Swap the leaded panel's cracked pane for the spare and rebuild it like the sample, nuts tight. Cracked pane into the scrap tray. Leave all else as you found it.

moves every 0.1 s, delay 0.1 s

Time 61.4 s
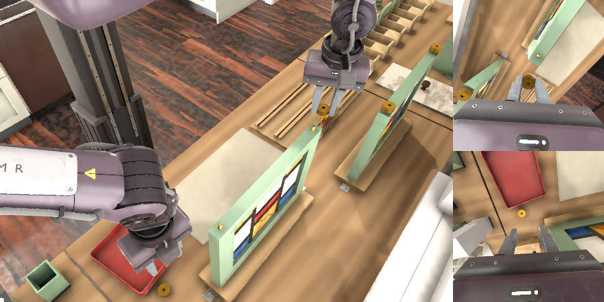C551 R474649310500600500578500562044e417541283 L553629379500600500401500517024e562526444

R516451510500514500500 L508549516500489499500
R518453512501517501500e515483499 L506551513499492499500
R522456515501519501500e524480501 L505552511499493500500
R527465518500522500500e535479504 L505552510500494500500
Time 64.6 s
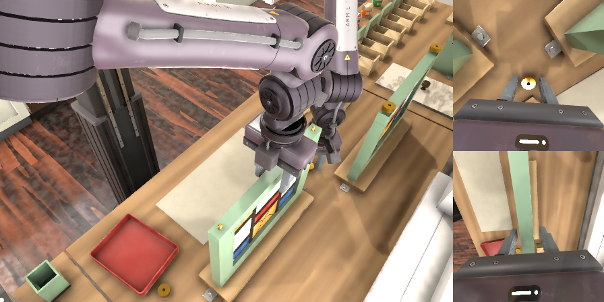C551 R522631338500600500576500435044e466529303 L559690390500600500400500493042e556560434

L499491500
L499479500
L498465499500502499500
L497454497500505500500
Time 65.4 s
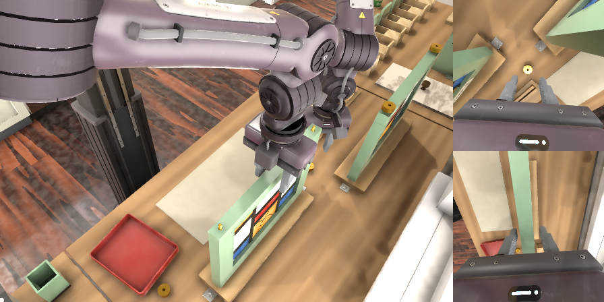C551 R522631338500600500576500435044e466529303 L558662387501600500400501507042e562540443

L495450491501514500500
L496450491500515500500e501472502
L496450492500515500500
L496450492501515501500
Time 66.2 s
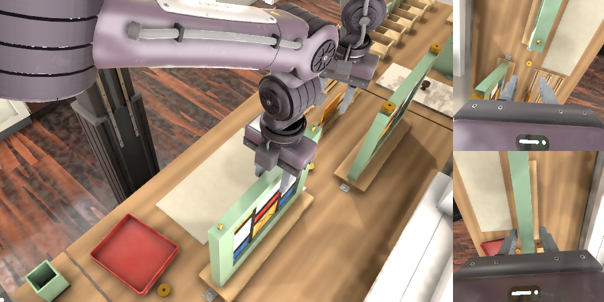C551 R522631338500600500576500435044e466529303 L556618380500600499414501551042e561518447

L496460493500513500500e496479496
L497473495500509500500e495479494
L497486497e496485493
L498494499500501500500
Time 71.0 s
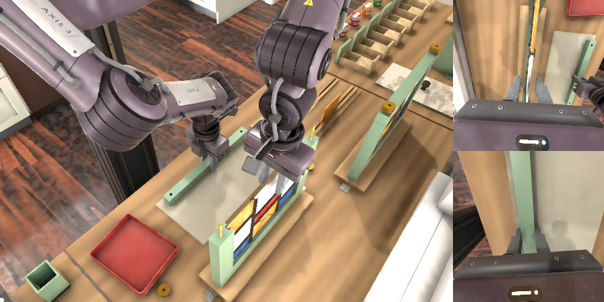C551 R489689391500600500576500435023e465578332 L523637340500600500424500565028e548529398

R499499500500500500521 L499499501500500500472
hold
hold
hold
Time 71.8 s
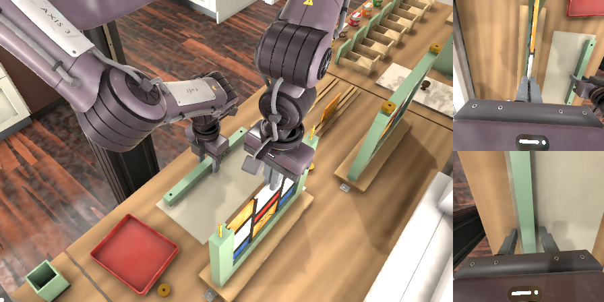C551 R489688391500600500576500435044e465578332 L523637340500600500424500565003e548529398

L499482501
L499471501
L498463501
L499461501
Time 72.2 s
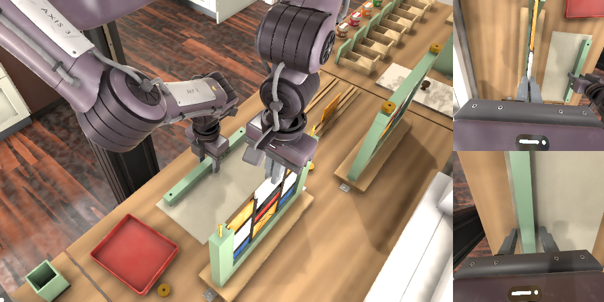C551 R489689390500600500576500435044e465578332 L523628340500600499424500565003e550523401

L501462503e501478507
L505465512501501500500e504477514
R499495500 L510470523
R500480500 L516480534
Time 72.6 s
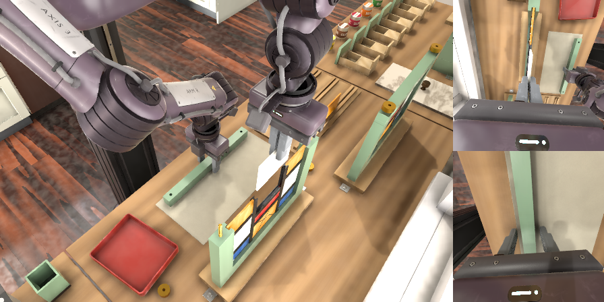C551 R489688390500600500576500435044e465578332 L525612344500600500425500566003e552513408

R502466499 L520492541
R505458492e506480481 L522505543
R509455482e506475477 L522515543
R513456475 L520523540
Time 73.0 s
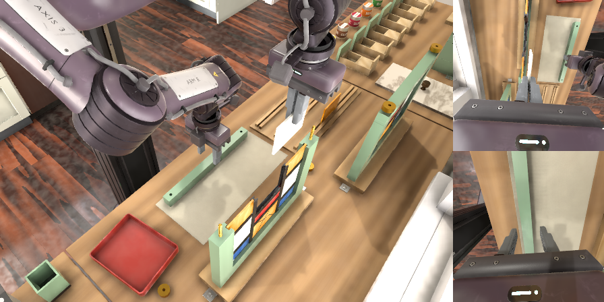C551 R491673388500600500576500435044e467570323 L534610362500600500425500566003e559513427

R516459470 L518528537
R517461468 L517531535e505512528
R517462468e500469478 L516533534e504514527
R517462468e503461480 L516534534e504523530
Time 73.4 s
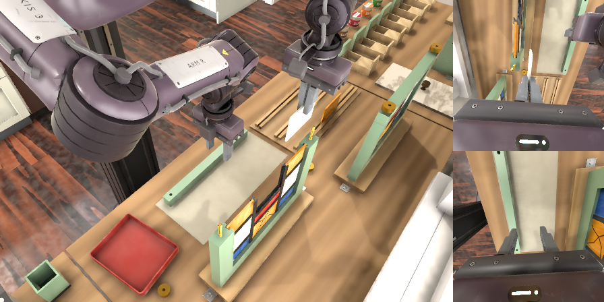C551 R499655375500600501576500435044e467557312 L543624378500600500425500566003e562519441

R517462467e504454483 L516535535500499499500e501526531
R518463468e500456484 L517534534e499527532
R518464467 L517534534e496524530
R519466465500501500500 L516534533e495519525
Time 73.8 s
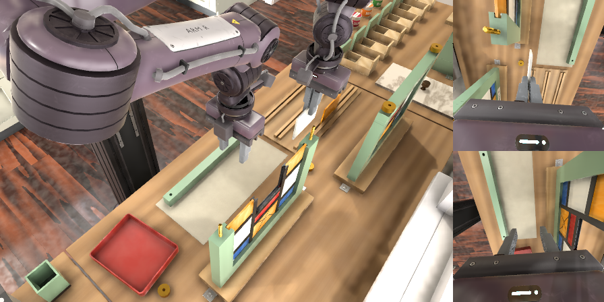C551 R507638360500600500576500435044e466539305 L551640393500600500424500565003e561531456

R519469463e495468491 L516534532e494518524
R519475464e497470494 L516535532
R518484467 L515536532e494515516
R515501473 L513537529e494519511
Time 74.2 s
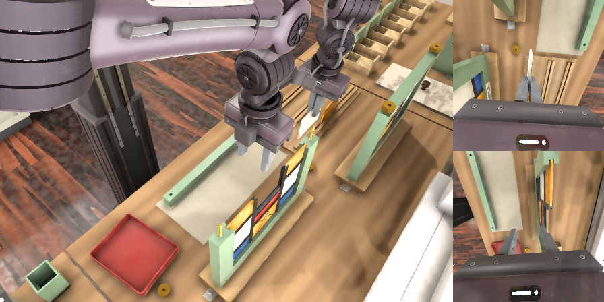C551 R517626345500600500575500434044e463528301 L559656408500600500424500565003e558538465

R510517480 L511536523
R504530489 L507528513
R500537496 L502518506
R498539500 L499508501
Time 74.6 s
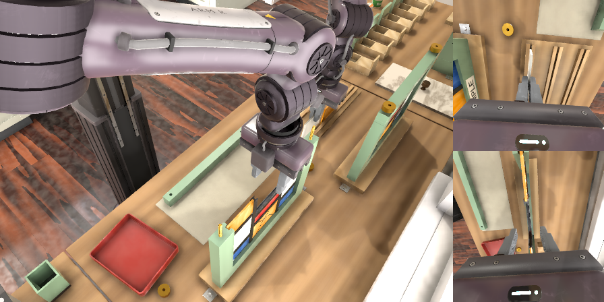C551 R521635337500600500575501434044e465535302 L563670417500600500424500565003e557544465

R498536501
R498528501 L498498500
R498518500
R498508500
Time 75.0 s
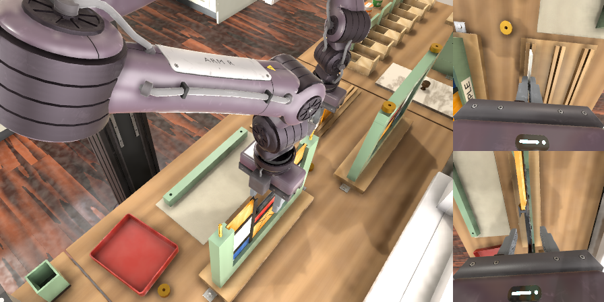C551 R521650338500600500575500434044e466542305 L563672417500600500424500565003e557545465

hold
hold
R498499500500500500460
R498499500500500500460
R498499500500500500460
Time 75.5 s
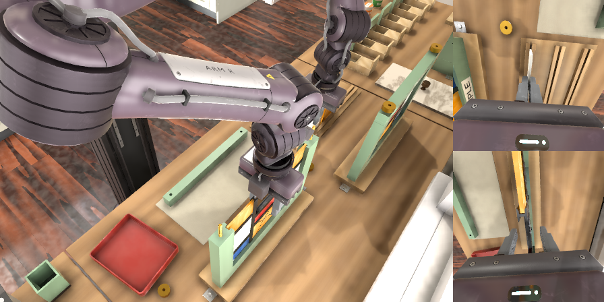C551 R521651337500600500575500434044e466543305 L563672417500600500424500565003e557545465

hold
R499499500500500500465
hold
hold
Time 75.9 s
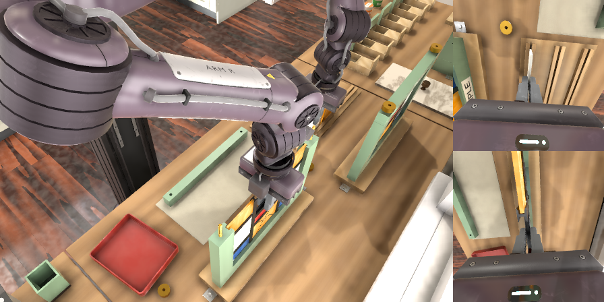C551 R521651337500600500575500434008e466543305 L563672417500600500424500565003e557545465

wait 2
L498500500
L498502500
L498505500
L498507500
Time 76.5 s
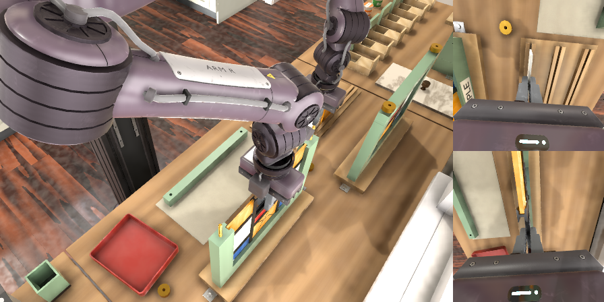C551 R521651337500600500575500434008e466543305 L563673417500600500424500565003e557545464

L499508500
L499508500
hold
L499501500
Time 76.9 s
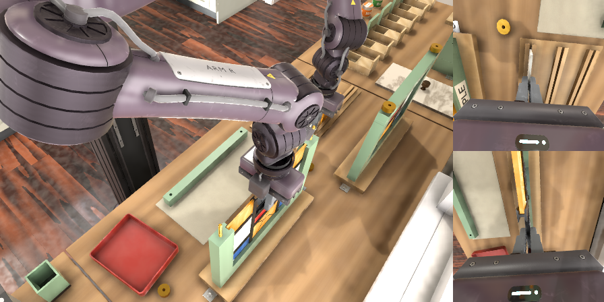C551 R521651337500600500575500434008e466543305 L563676417500600500424500565003e557547463

hold
R498500500 L498500500500500500500
hold
L498500500500500500525
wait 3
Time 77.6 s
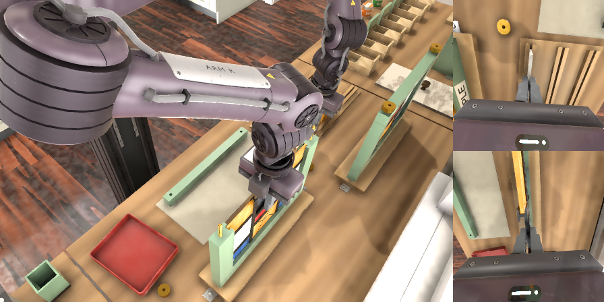C551 R521651338500600500575500434008e466543305 L563677417500600500424500565003e557547463

hold
L499499500
L499498500
R498494500 L499487500
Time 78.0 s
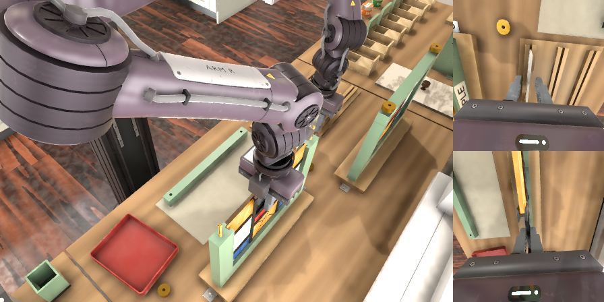C551 R521651337500600500575500434008e466543305 L563677417500600500424500565028e557547463

R498486500 L499472500
R499474500 L496461494
R498463500 L490456487
R498458500 L487456479e503485498
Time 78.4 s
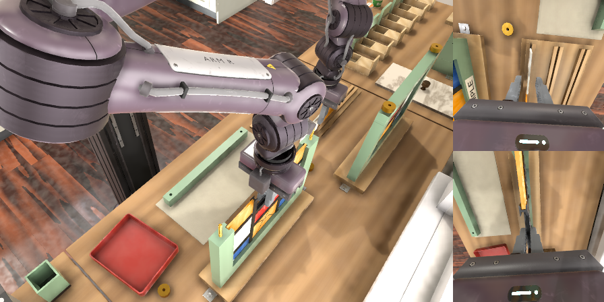C551 R521643338500600500575500434008e465537303 L562664415500600499424500565028e557541469

R498459499 L484459473e506486489
R493466501500500500500 L483462468
R485474505e494478494 L482463467
R475490509e494484496 L481464467
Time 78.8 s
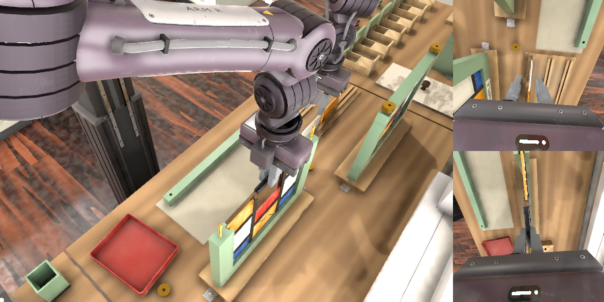C551 R519627338500600500575500434008e462528299 L556646402500600500424500565028e559535464

R468508512e492500494 L481464468
R466525512e493515493 L480464467
R469535511e493525495 L480465465
R474542509e495531498 L480468464
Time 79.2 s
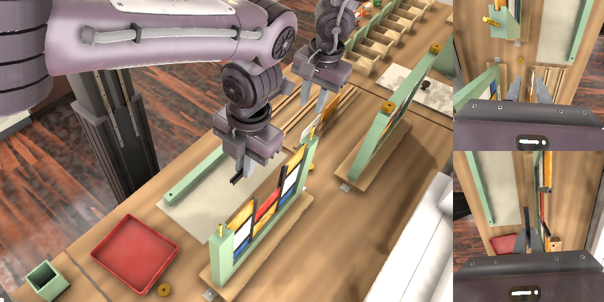C551 R506632343500600500575500434008e458532297 L548630388500600500424500565028e562531452

R477545507500499500500 L479471463e502483459
R479546507 L478479461e499479453
R480545508 L476489458e495481448
R480546507 L475497456e491491446
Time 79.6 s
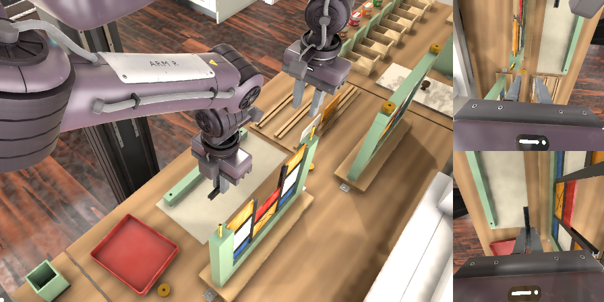C551 R496653346499600500576500435008e457545298 L539620371500600500424500565028e562523432

R481546506 L475502455e488501448
R483546506 L475507457e486507453
R484546506 L477509459
R488541505e493530510 L481514465
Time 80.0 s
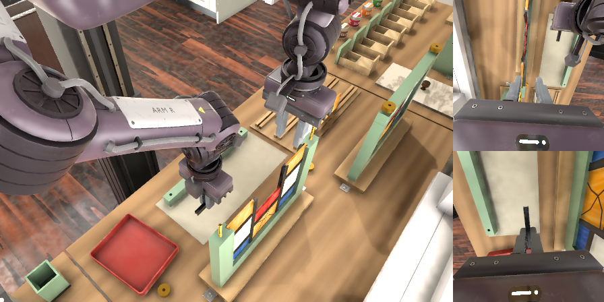C551 R489674349500600500576500435008e456558302 L528621351500600500424500565028e555525410

R492534504e491527509 L484523472
R496525502e492521508 L490534484
R498517501e493515506 L496541495
R499509501e496508503 L500545501e493531494
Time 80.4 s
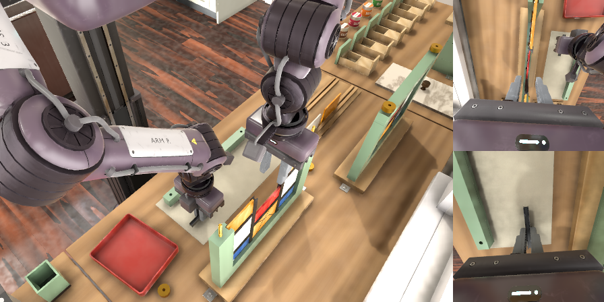C551 R486688350500600500576500435008e452568306 L522634340500600501424500565028e549533400

L500545502
L500539502
L500528501
L499516501
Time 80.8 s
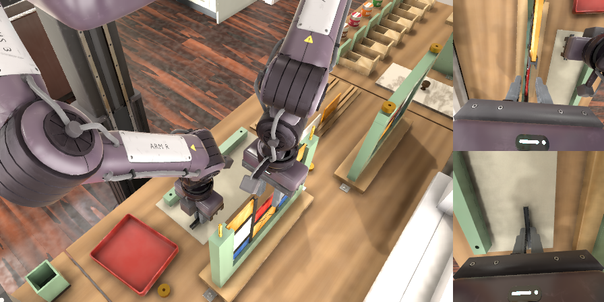C551 R486690350500600500576500435008e452569306 L523652340500600500424500565028e546545398

L499505501
hold
hold
hold
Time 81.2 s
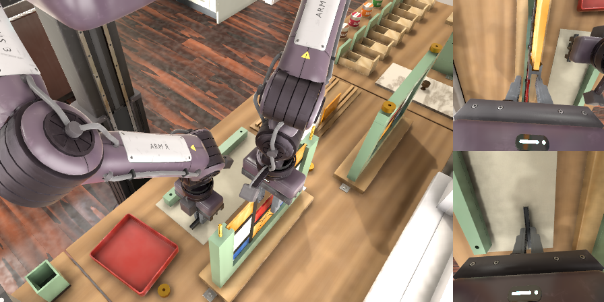C551 R486690350500600500576500435008e452569306 L523655340500600500424500565028e546546398

hold
R500500501
L500499502
R501500502
hold
R500500501
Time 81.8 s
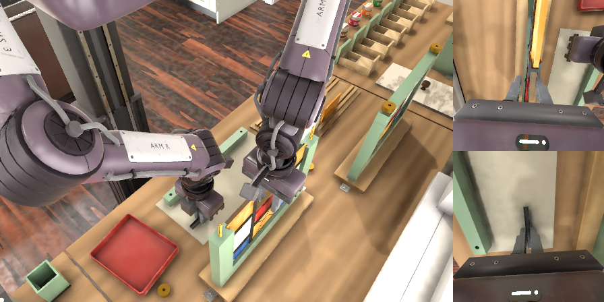C551 R486690350500600500576500435008e452569306 L523655340500600500424500565028e546546398

hold
R499500500500500500520 L500499501500501500472
hold
hold
hold
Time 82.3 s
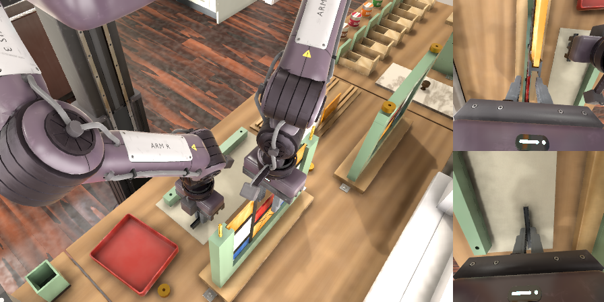C551 R486690350500600500576500435019e452569306 L523655340500600500425500566015e546545398

hold
hold
L499497501
L499491501
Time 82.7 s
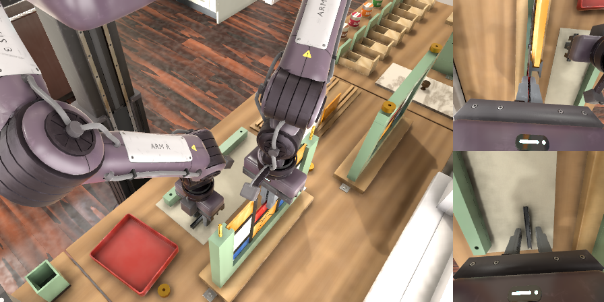C551 R486690350500600500576500435028e452569306 L523655340500600500425500566003e546545398

L499482501
L499471501
L500463501e506479503
L499460501e505476502
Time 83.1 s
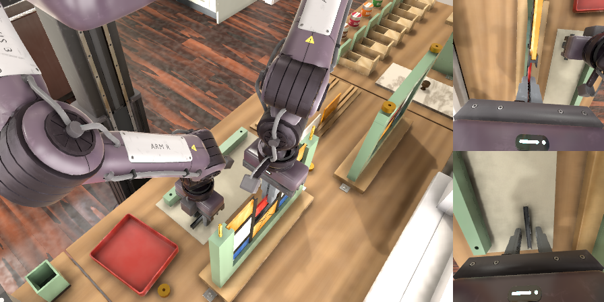C551 R486690350500600500576500435028e452569306 L523647340500600500425500566003e548541400

L499460501
L499460501
R500496501 L500463504e504473505
R500487501 L504469513e506471511
